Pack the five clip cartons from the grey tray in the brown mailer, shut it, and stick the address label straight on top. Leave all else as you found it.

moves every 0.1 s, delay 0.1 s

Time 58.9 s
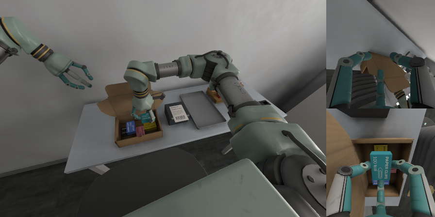C548 R479611331500600500474500403047t500469647i529516646m474516646e549550341 L410579357542589516517475595050t500533647i529484647m472484647e388542278 E480548

hold
hold
hold
R501511499
R501523499
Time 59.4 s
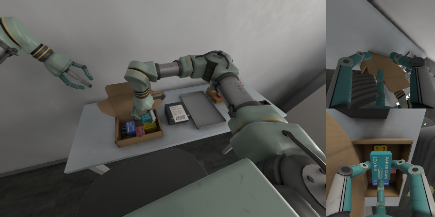C548 R480612331500600500474500403047t500469647i529516646m474516646e549550341 L410579357542589516517475595050t500533647i529484647m472484647e388542278 E480548

R502533499
R501533499
R501527499
R501520499m506496498
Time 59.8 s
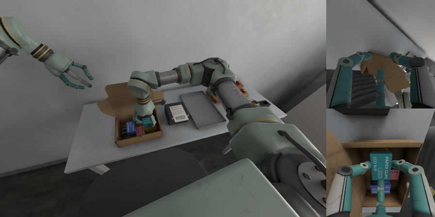C548 R480622331500600500474500403047t500469647i529516646m474516646e549557341 L410579357542589516517475595050t500533647i529484647m472484647e388542278 E480548

R501511499
hold
hold
hold
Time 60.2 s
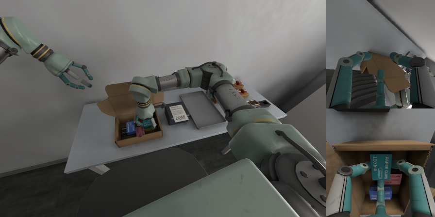C548 R480626331500600500474500404047t500469647i529516646m474515646e549559341 L410578357542589516517475595050t500533647i529484647m472484647e388542278 E480548

R501499499t500507498i492494497m505497499
Rt500502499i497498499m502499499
Rt500499500i501500500m499500500
Rt500498500i502501500m498501500
Rt500497500i503501500m497502500
Rt500496500i503502500m496502500
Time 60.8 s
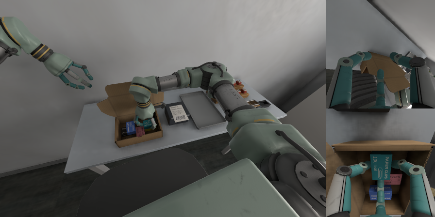C548 R480626331500600500474500403051t500467647i531518646m472516646e549560341 L410579357542589516517475595050t500533647i529484647m472484647e388542278 E480548

Rt500493500i505503500m494503500
Ri503502500
Rm496502500
hold
